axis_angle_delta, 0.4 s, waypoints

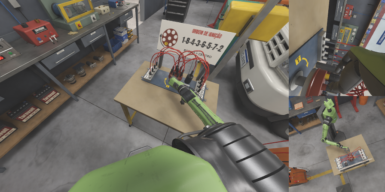R 546 -413 146, 70 -61 -37, 68 72 11, 16, tips 15 25 125, 15 69 126, 6 43 74, -10 40 66. Base. Head -18 56. Camera 119 -22 700, 53 -17 -83, -31 -95 0

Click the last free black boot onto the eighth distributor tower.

position: -8.4 3.6 1.0; rotation: -0.51 0.76 0.39 17.4; gripper: 3.0; thumb: 0.0 -1.1 0.0; index: 0.0 1.0 0.0; middle: 0.0 0.0 -0.1; ring: 0.0 0.0 0.0
base: 0.0 0.0 0.0
